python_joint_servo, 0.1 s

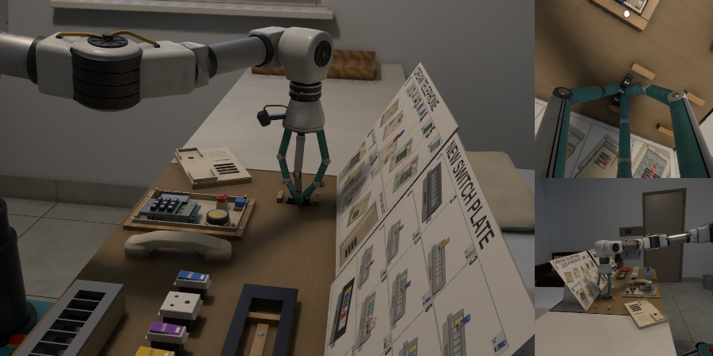R joints 90 8 -85 66 82 -91 -31, 722 18 796, 0 0 -100, 4 100 0, 6, tips 0 -13 199, 6 5 199, -5 5 199. Torso joints 248. Camera 809 -1050 1295, -13 91 -40, 99 15 2
arm.servo_j([1.578, 0.147, -1.481, 1.152, 1.424, -1.583, -0.534])
arm.gripper.move(0.006)
arm.move_thumb(0.000, -0.013, 0.199)
arm.move_index(0.006, 0.005, 0.199)
arm.move_middle(-0.005, 0.005, 0.199)
torso.move(0.248)

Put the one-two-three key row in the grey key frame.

arm.gripper.move(0.000)
arm.move_thumb(0.000, -0.007, 0.197)
arm.move_index(0.002, 0.000, 0.197)
arm.move_middle(-0.001, -0.001, 0.197)
